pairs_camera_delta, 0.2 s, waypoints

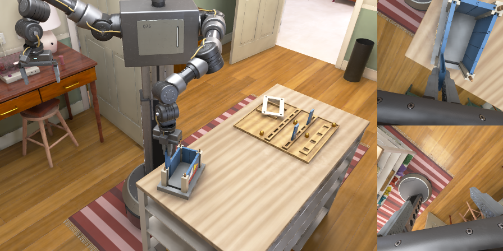R -589 -183 1356, -3 79 61, -98 9 -16, 110. L -88 112 1411, -3 79 61, 92 25 -28, 8. Base. Camera 1141, 3 -79 -61

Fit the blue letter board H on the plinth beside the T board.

L: position x=-1 y=+21 z=+16 rotation rx=+0.1 ry=-0.4 rz=-0.3 grip=-8 | base forward=+0 left=+0 turn_left=+0.0
